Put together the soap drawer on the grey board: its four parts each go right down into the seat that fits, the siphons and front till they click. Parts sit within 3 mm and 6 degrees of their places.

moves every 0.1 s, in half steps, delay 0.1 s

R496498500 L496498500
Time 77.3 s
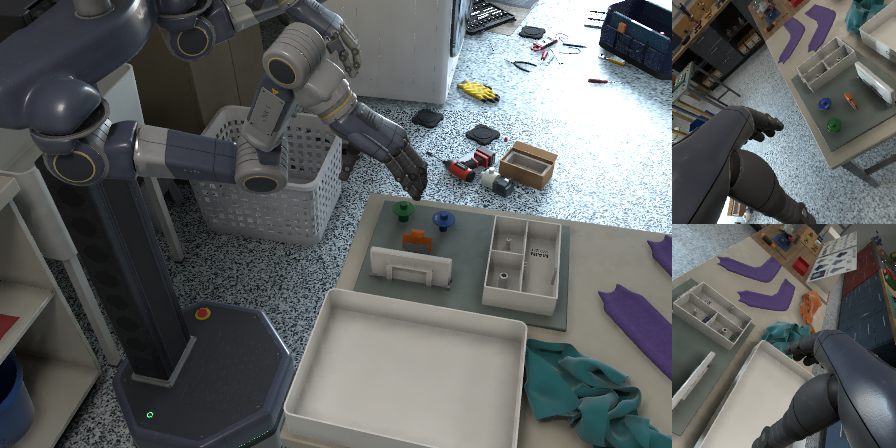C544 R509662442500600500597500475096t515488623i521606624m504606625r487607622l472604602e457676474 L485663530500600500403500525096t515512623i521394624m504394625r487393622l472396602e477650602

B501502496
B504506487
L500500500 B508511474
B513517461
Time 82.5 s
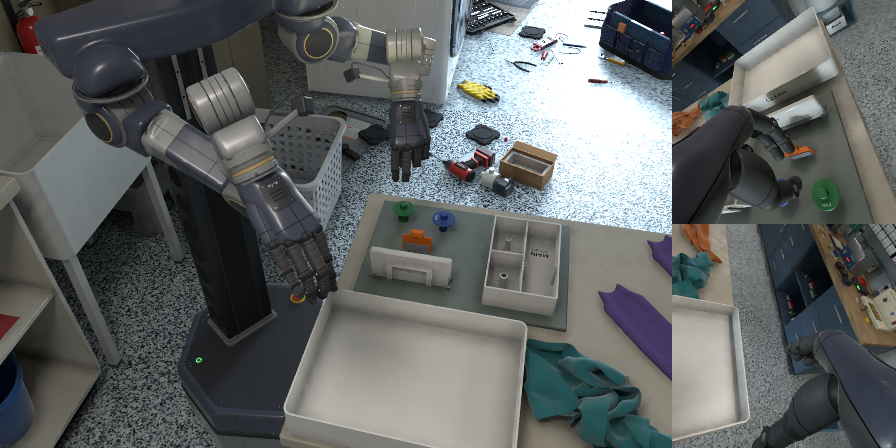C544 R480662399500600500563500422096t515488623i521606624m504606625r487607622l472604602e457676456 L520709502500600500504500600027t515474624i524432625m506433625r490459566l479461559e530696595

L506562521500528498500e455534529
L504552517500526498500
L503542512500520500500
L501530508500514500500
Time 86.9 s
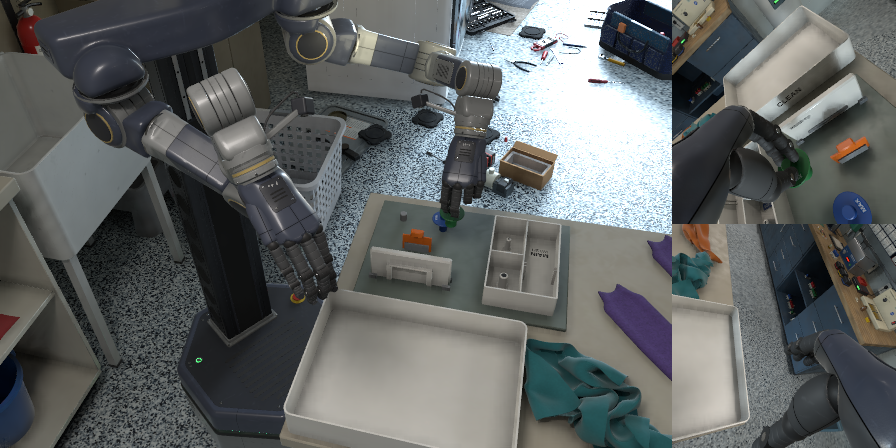C544 R480662399500600500563500422096t515488623i521606624m504606625r487607622l472604602e457676456 L546713479500600500528500596005t515463624i524445625m505441625r490458556l478459551e543689574

L562506424e516476423
L562512428e510476423
L553518441
L539522456
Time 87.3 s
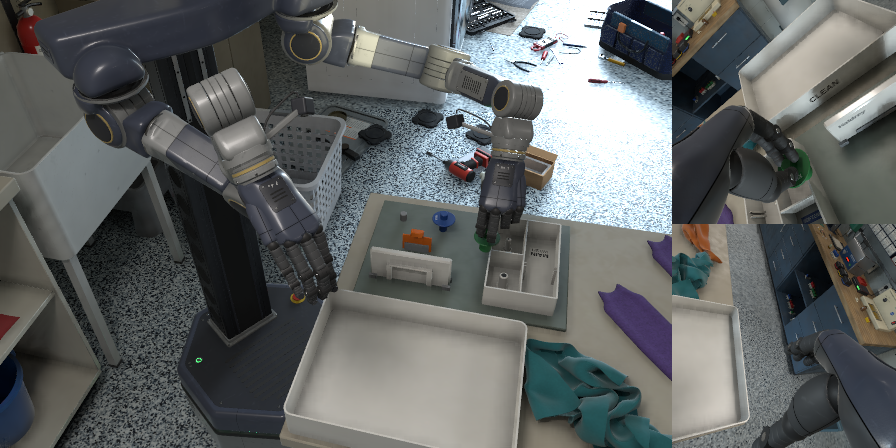C544 R480662399500600500563500422096t515488623i521606624m504606625r487607622l472604602e457676456 L560714463499600500528500596005t515463624i524445625m505441625r490458556l478459551e547683557

L523524474
L509522489
L502512498
hold
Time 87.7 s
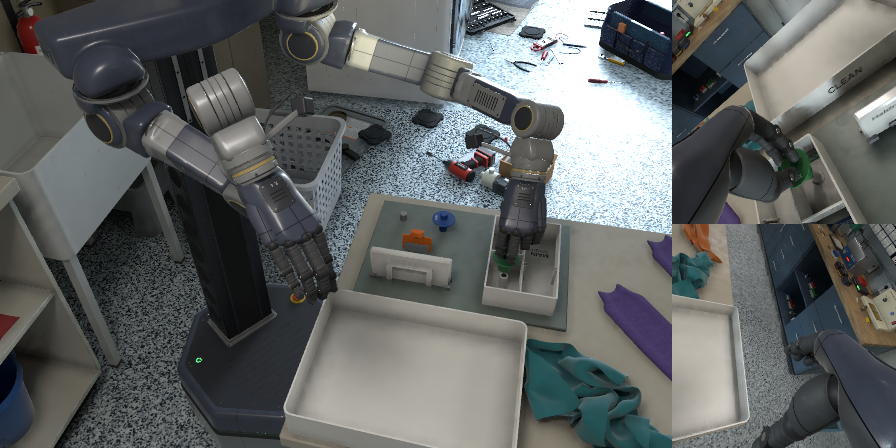C544 R480662399500600500563500422096t515488623i521606624m504606625r487607622l472604602e457676456 L566719455500600500528500596005t515463624i524445625m505441625r490458556l478459551e546682549

L498500502
hold
hold
L496502504494498497500
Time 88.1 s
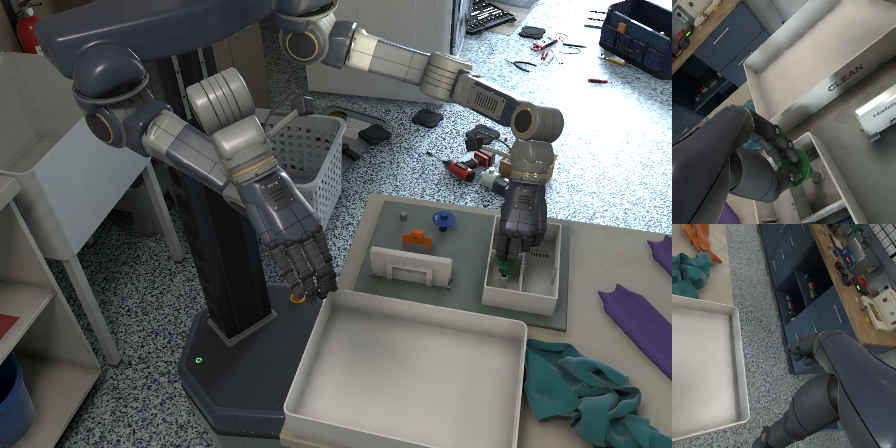C544 R480662399500600500563500422096t515488623i521606624m504606625r487607622l472604602e457676456 L566719455500600500527500596005t515463624i524445625m505441625r490458556l478459551e546683549

L495506506490498495500
L498508504
L498508502498500500500
L498510500
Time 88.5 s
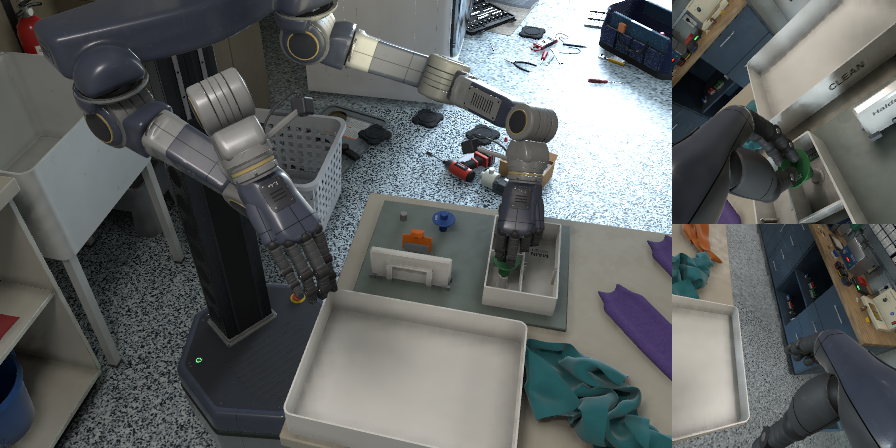C544 R480662399500600500563500422096t515488623i521606624m504606625r487607622l472604602e457676456 L566721456502600496527503596005t515463624i524445625m505441625r490458556l478459551e545686552

L496510500
L496510500
L496510502
L498510502
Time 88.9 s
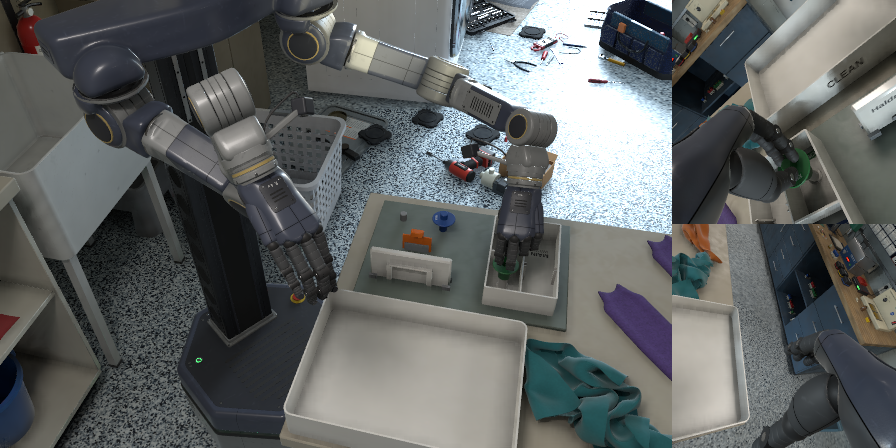C544 R480662399500600500563500422096t515488623i521606624m504606625r487607622l472604602e457676456 L566724456502600496526504596005t515463624i524445625m505441625r490458556l478459551e545687552

L498508502
L498508502
L498510500
L498510500
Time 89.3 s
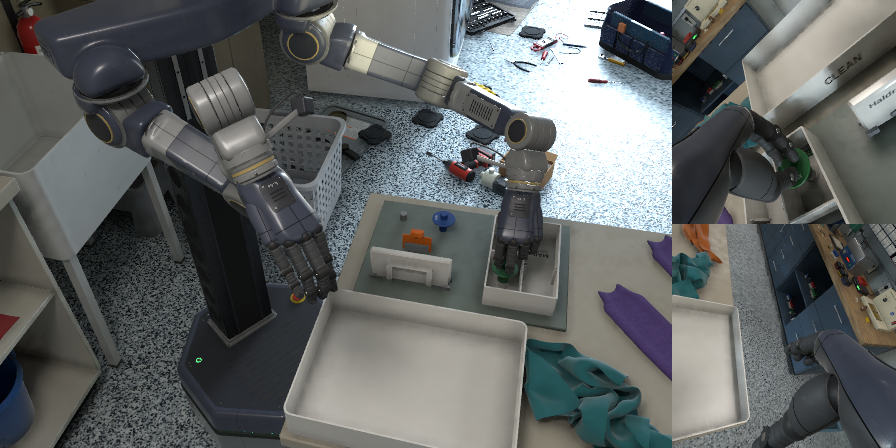C544 R480662399500600500563500422096t515488623i521606624m504606625r487607622l472604602e457676456 L566726456502600496527504596005t515463624i524445625m505441625r490458556l478459551e544688552

L496510502
L496510502
L498508502
L498508500
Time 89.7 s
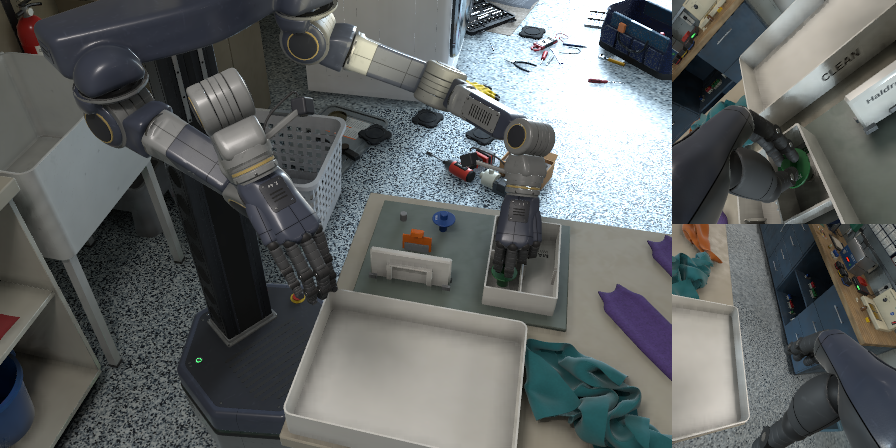C544 R480662399500600500563500422096t515488623i521606624m504606625r487607622l472604602e457676456 L566729456502600496527504596005t515463624i524445625m505441625r490458556l478459551e544690552

L498510500e500498496
hold
L498506502
hold
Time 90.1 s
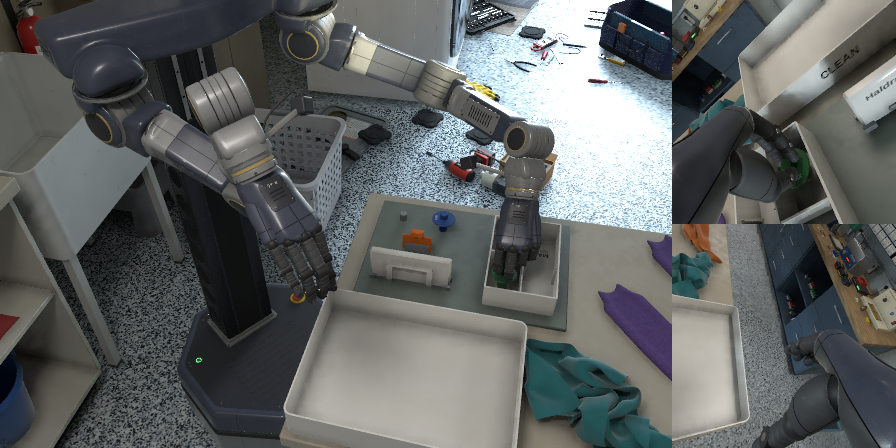C544 R480662399500600500563500422096t515488623i521606624m504606625r487607622l472604602e457676456 L566730456502600495526504596005t515463624i524446625m505441625r490458556l478459551e544690552

hold
L496502500t501491497i498504498m500505497
L496498500500500500500t500498499i499501499m500502499
L496496500t500501500i500499500m500499500
L498492502t500502500i501498500m500498500
L498478502t500503500i501497500m500496500
